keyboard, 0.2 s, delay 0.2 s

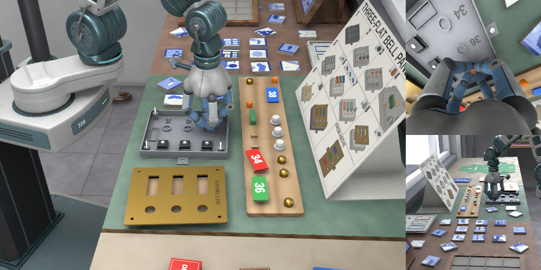R -6 696 999, 0 100 0, 98 0 20, 10, tips 0 -15 156, 15 0 157, 0 14 157, -14 0 157. Base. Camera 725, -2 59 80, 100 3 0

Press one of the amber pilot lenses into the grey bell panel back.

> f4 x10
